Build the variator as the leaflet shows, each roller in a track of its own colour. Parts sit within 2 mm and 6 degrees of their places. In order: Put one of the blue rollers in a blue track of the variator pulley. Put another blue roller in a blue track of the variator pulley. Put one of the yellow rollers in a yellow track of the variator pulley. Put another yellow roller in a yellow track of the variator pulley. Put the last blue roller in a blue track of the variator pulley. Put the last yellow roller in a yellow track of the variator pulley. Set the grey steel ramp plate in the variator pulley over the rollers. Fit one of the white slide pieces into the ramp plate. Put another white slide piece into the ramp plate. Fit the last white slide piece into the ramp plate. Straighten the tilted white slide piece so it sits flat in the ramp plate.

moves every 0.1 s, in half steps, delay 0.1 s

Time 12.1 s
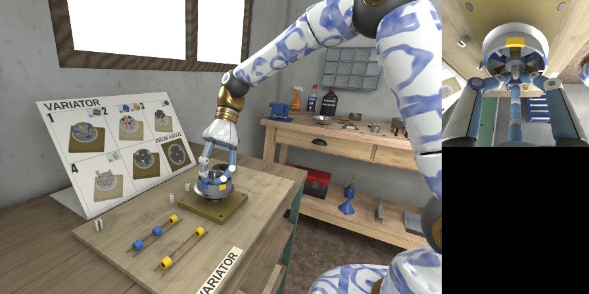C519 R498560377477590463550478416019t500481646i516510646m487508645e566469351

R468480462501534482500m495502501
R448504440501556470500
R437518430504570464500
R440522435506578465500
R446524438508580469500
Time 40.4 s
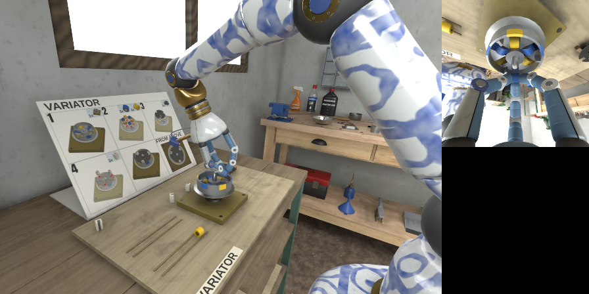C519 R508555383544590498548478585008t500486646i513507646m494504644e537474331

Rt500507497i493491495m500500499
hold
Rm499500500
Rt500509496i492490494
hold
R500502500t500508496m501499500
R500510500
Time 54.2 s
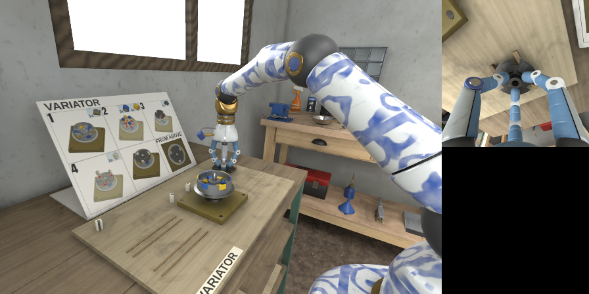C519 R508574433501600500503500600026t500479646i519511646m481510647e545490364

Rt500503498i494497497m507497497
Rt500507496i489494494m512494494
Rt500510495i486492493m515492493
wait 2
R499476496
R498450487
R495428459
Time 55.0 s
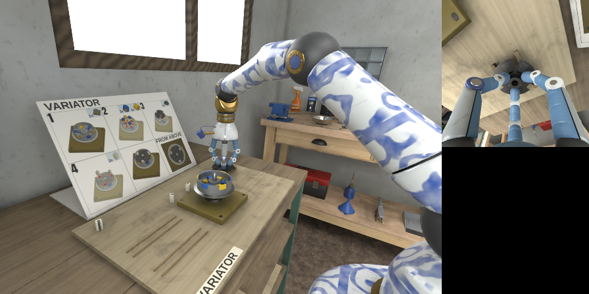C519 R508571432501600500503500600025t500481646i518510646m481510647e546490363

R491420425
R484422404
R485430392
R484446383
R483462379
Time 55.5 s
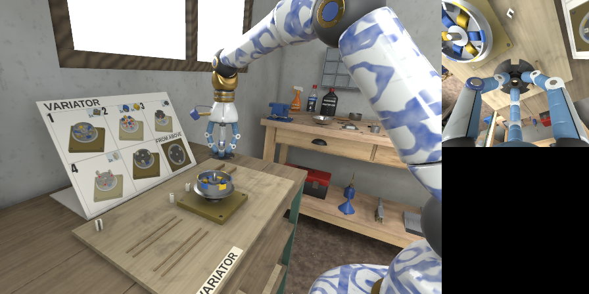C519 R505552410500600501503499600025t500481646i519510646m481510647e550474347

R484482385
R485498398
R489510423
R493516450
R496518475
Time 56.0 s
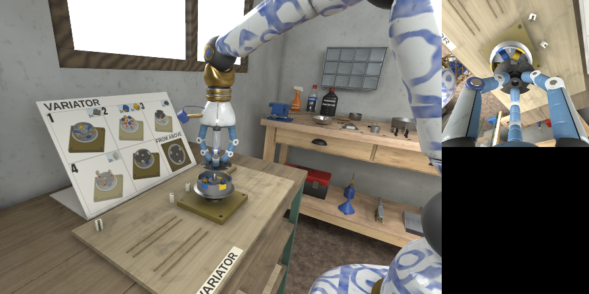C519 R502551385500600501503499600025t500481646i519510646m481510647e556463330

R498518489
hold
R500504500
hold
hold
hold
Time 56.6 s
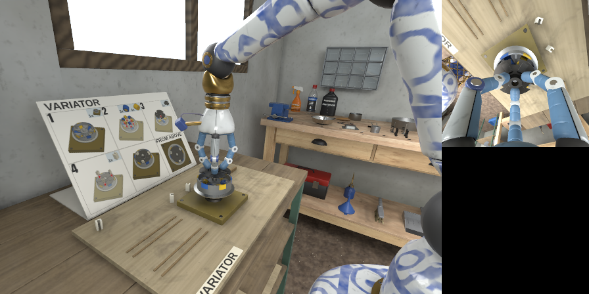C519 R501554383501600500503500600025t500481646i519510646m481510647e556463329

R500502502500498500500
R500504502502496500500
R500510502
R500514500
R500516500
R500516500
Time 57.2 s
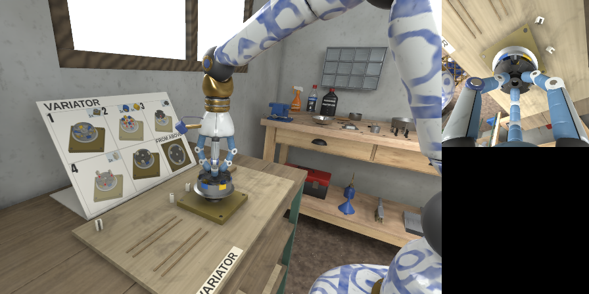C519 R501556383500600501502499600025t500481646i519510646m481510647e556464330

R500516500
R500514500
R500510500
R500506500
hold
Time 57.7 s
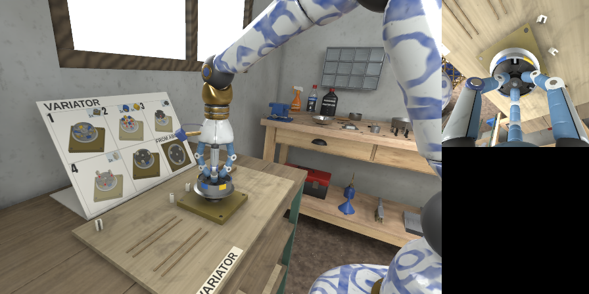C519 R501560383500600501502499600025t500481646i519510646m481510647e554464331

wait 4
Rt500508496i488494494m513493494
R500498500t500503498i494497497m507497497
Rt500497500i500501499m500501499
Rt500495501i503502500m497502500
Rt500495501i503503500m497503500
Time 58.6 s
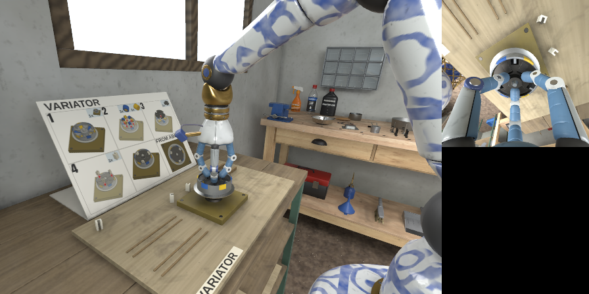C519 R501560383500600501502499600026t500479646i519510646m481510646e554464331

hold
Rt500499500m499501500
hold
R500496500500502500500
R496478497500504500500
R483460491500510500500t500503500i499499500m502499500
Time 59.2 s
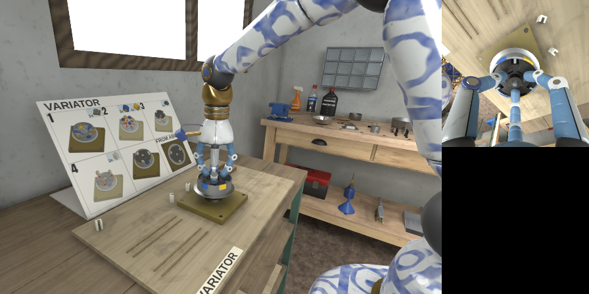C519 R501559383500600501503499600034t500475646i522513646m479512646e555464330

R450466473500528500500t500505500i497498500m504498500
R414486456500548500500
R394506445500562500500i497498500m503498500
R392520442500570502500t500502499m502498499
R394530443500576502500t500505498i494496498m507496497
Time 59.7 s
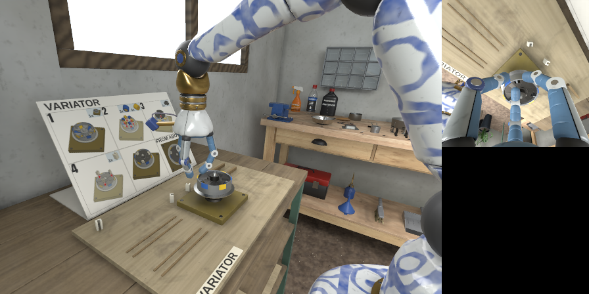C519 R485554374501600501534499594026t500480646i519511646m482510646e547467328

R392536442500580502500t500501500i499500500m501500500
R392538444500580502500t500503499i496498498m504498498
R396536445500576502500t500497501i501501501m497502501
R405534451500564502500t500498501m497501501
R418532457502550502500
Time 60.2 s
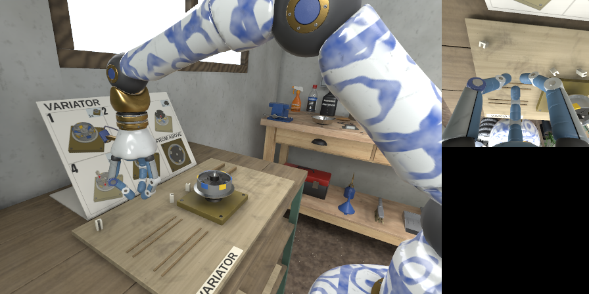C519 R457563359501600500587499549018t500483645i515509645m486508645e527481323

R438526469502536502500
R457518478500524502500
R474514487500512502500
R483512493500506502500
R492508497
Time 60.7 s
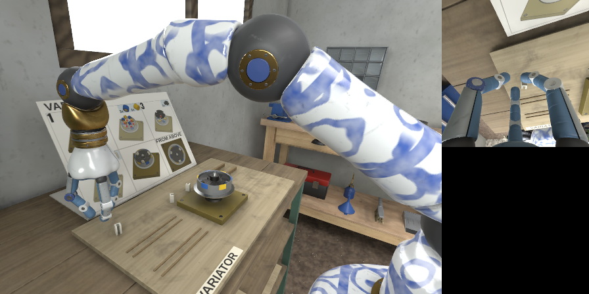C519 R442569351501600500598499521022t500481647i516510646m483509646e516493320

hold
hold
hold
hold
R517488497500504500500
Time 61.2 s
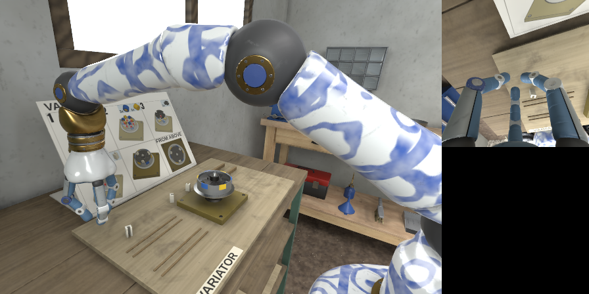C519 R441570350500600500598500520022t500481647i516510646m483509646e516494320

R534478492500508500500
R555484485500510500500
R566498483500512500500
R562506484500510498500
R547508488500506498500
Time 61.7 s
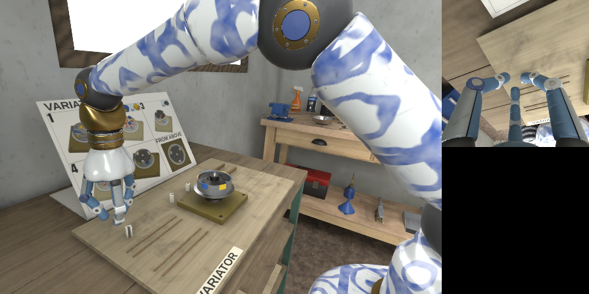C519 R453568347499600500599501512022t500481647i516510646m483509646e523483316

R528510493500504498500
R517508497
hold
R502502500
hold
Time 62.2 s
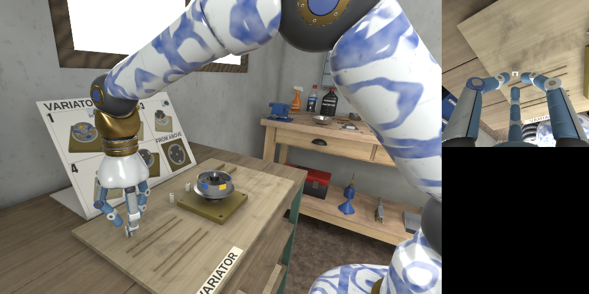C519 R459570346500600500600500510022t500481647i516510646m483509646e528478314

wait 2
R500512498
R500524498t500503500i498499500m502500500
R500526498t500505500i497498500m503498500
R500518500t500505500i496498500
R500510500t500504500i496498500m503498500
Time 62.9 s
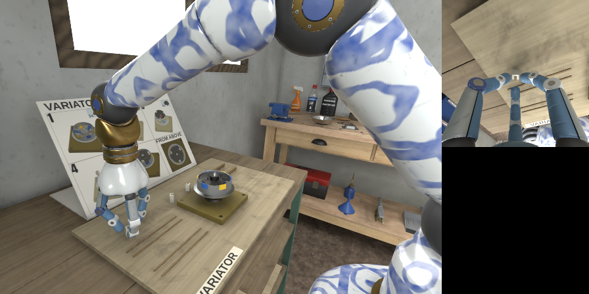C519 R459574346500600500600500510019t500483647i515509646m484509646e526480314

Rt500501500i500499500m500501500
Rt500503498i496497498m504498498
Rt500505497i494496496m505497497
hold
Ri495495497m504498498
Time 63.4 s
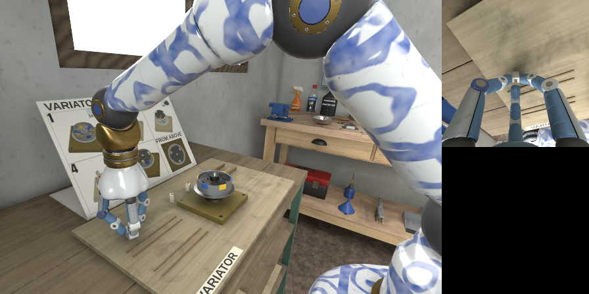C519 R459575346500600500600500510011t500487646i512508646m489507645e526480314

Rm502499500
Ri497494498
hold
hold
R504478501t500506498i494493496m503498498
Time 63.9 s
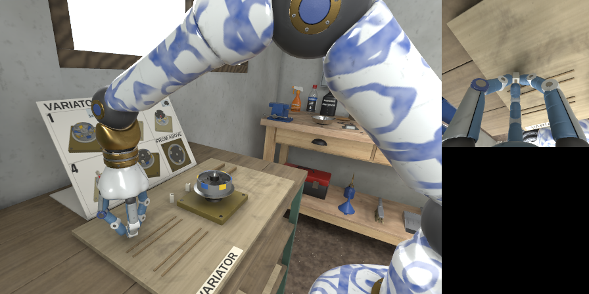C519 R459575346500600500600500510008t500487646i511508646m492505644e526480314

R511456506500498500500i493492496
R537444523500492502500t500507497m503498498
R566446540500486502500
R586450552500482502500
R594456557502478500500
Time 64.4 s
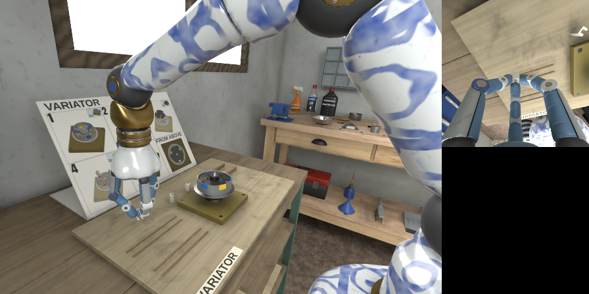C519 R466565350499600500599501515005t500487646i511508646m495503642e534473315

R595460557502476500500
R598460556502476500500
R598466556502476500500i493491495
R595472557502476500500
R584486551502482500500
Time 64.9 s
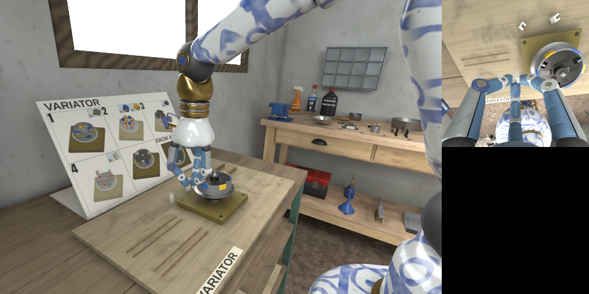C519 R491555365497600502593503536005t500487646i511508646m495503642e553462319

R572496543502486498500
R553504532500490498500
R539508523500494498500
R524510516
R513510508
